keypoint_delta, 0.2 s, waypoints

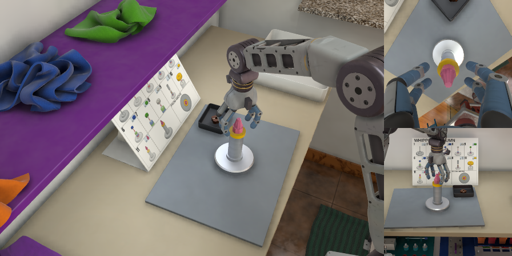R 138 798 815, 0 100 -1, 93 0 37, 70, tips 18 -43 146, 18 43 147, -18 43 147, -18 -43 147. Base. Camera 1821, 0 71 71, 100 1 0

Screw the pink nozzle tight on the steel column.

R501466500497500499505500502t500500501i500501500m500501500r500500500 B500500500
